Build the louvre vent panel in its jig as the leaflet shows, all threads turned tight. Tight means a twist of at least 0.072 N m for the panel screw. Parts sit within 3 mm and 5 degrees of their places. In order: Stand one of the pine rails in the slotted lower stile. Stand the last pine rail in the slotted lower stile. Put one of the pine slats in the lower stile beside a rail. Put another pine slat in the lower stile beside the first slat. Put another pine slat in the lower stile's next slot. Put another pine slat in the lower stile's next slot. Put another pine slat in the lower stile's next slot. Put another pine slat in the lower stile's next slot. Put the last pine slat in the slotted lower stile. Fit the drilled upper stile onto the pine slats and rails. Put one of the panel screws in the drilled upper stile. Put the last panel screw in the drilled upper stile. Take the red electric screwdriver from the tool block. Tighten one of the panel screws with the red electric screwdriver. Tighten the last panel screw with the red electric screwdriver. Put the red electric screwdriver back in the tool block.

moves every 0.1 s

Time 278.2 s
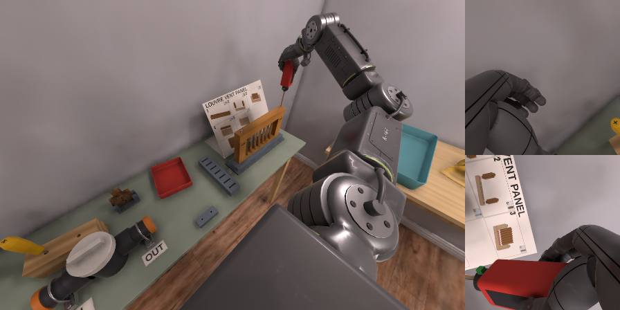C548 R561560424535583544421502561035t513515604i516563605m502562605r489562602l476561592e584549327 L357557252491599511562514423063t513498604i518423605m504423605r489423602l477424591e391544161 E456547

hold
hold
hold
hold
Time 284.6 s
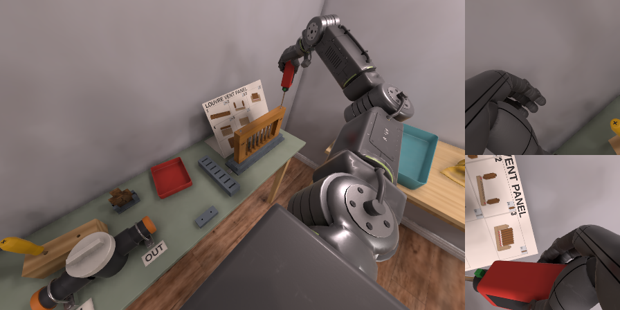C548 R561561424534583544420501560036t509513604i517561605m503562605r489563602l476563592e585549327 L357556252491599511562514423063t513498604i518423605m504423605r489423602l477424591e391544161 E456547

R501502499
hold
hold
R501502499
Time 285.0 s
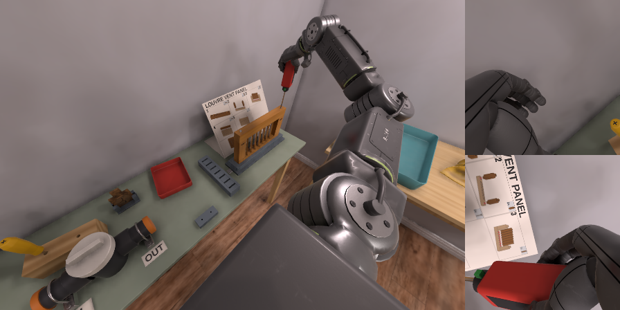C548 R561561424534583544420501559036t507513604i517560604m503562605r489563602l476563592e585549326 L357556252491599511562514423063t513498604i518423605m504423605r489423602l477424591e391544160 E456547

Rt513547479
Rt515547479
Rt516547479
R500503499t516547478
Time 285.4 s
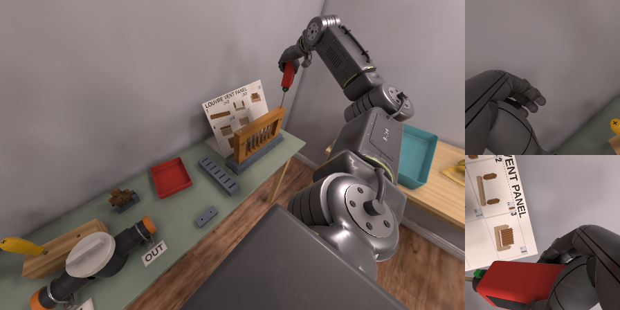C548 R562561424534583544419501559036t510513605i517560604m503562604r489563602l476563592e585549327 L357556252491599511562514423063t513498604i518423605m504423605r489423602l477424591e391544161 E456547

Rt516547478
hold
hold
R501501499
R501498500
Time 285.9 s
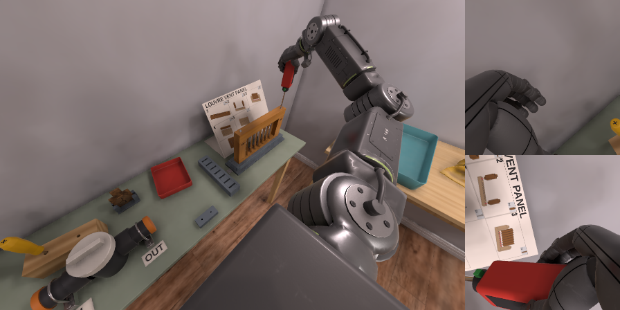C548 R561561424534583544419502559036t511512605i517560604m503562604r489563602l476562592e584549327 L357556252491599511562514423063t513498604i518423605m504423605r489423602l477424591e391544161 E456547

R501496500
R501495500
R501495498500499500500
R502495497500494501500
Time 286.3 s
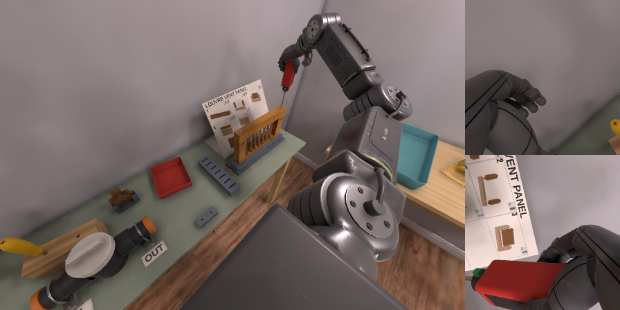C548 R562560424534583544419502558036t513512605i518560604m504561604r490562602l477562592e584549326 L357556252491599511562514422063t513498604i518423605m504423605r489423602l477424591e391544160 E456547

R502495497500490501500
R502495497501489501500
R501495497501489500500t507547478
R500495497501490500500t504547478r500495499
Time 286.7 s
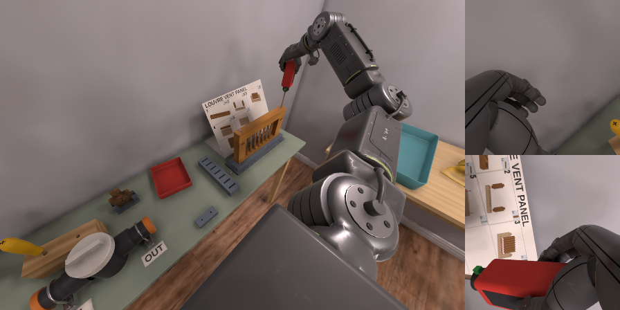C548 R562560424528583548412503547035t517513605i518561605m503561605r490561602l477560592e584549327 L357556252491599511562514423063t513498604i518423605m504423605r489423602l477424591e391544160 E456547

R500496497501492501500t502547478i499475491
R500496497501493501500t500547478
R501497497501494501500t499547478
R500497497501495501500t498547478
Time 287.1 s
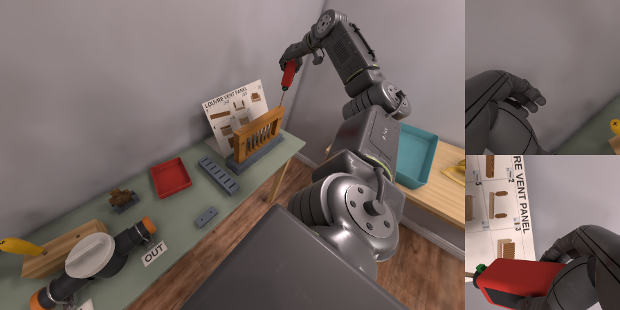C548 R562559424523583550408502539035t515514605i516562605m503561605r489561602l477560592e583548327 L357556251491599511562514423063t513498604i518423605m504423605r489423602l477424591e391544160 E456547

R501498498500495500500
R501498498500496500500
R500497498500496500500t505546479
R500496498500496500500
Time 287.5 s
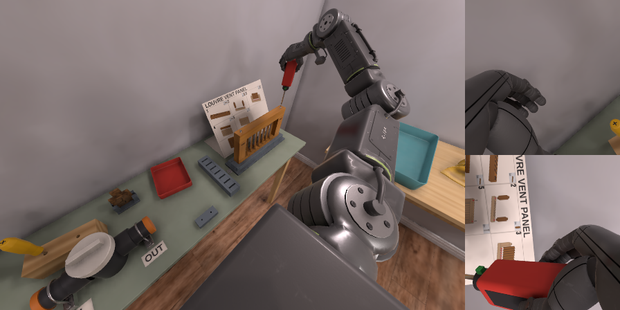C548 R562559424520583551406502534035t513514605i515562605m502562605r489561602l477561592e583548327 L357556252491599511562514423063t513498604i518423605m504423605r489423602l477424591e391544160 E456547

R500495497500496500500
R500494497t502546479
R500495498500498500500t500546479
Rt498546479
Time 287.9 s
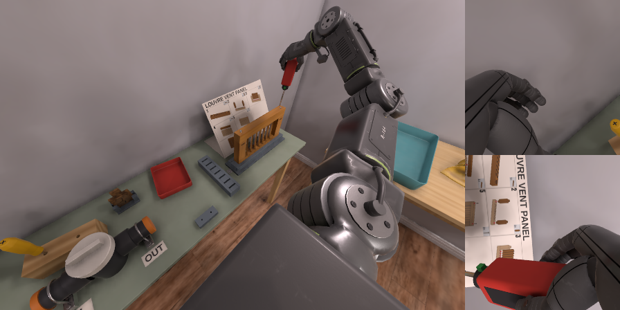C548 R562558424518584552405502531035t516514605i515562605m503561605r489561602l477560592e582548328 L357556252491599511562514423063t513498604i518423605m504423605r489423602l477424591e391544160 E456547

hold
hold
hold
R500493497
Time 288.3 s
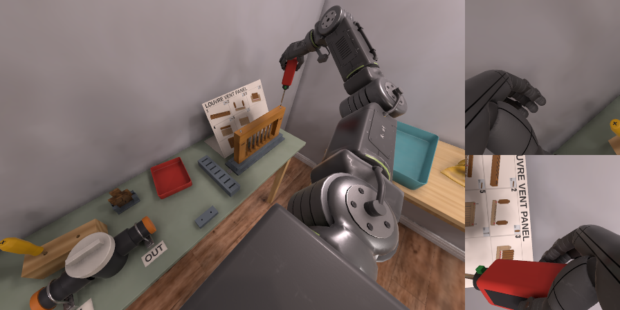C548 R562558424518584552405502531035t513514605i515562605m502562605r489561602l477561592e582547328 L357556252491599511562514423063t513498604i518423605m504423605r489423602l477424591e391544160 E456547

R500489497
R500486497
R500487498
R499490498
